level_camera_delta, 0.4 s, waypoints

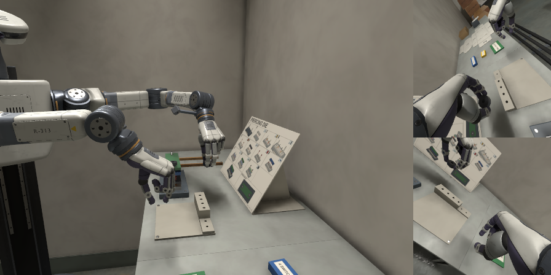R -117 284 585, 1 100 0, 97 -1 23, 8, tips 15 30 124, 15 63 125, 7 43 74, -10 40 66, -22 39 59. L 3 269 835, 0 100 1, -33 0 94, 25, tips 16 -26 124, 24 -66 125, 7 -66 125, -10 -43 56, -22 -42 52. Base. Camera 1209, 0 22 98, 100 0 0

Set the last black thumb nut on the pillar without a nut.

R500500500500500500499t500500500i500500500m500500500r500500499l500500500 L417500631500500501485t500493499i499504499m500504499r500500500l500500500 B500500500
